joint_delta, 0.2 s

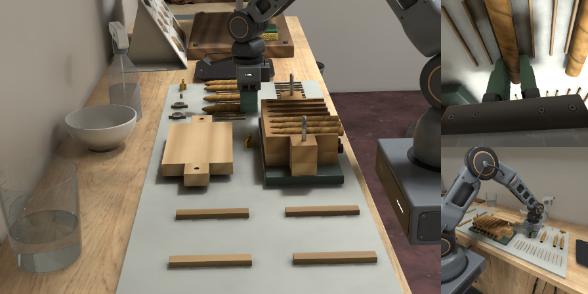R joints 33 30 103 0 48 -33, 445 -251 33, 0 0 -100, 0 -100 0, 17. Torso joints 512. Base. Camera 480 1206 557, 2 -92 -40, -100 -1 -3

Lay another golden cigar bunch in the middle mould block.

R499473498500529502497 B500500500
